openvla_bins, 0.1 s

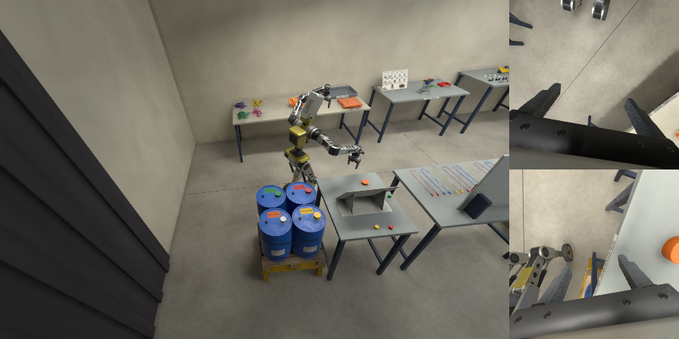R 971 -38 2105, 9 75 66, 54 52 -66, 80. L 813 -744 2458, 9 74 66, -51 -54 67, 110. Base. Camera 1532, -9 -74 -66

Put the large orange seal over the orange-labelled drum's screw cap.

130 131 124 128 128 128 185 128 128 128 128 128 128 255 128 128 128
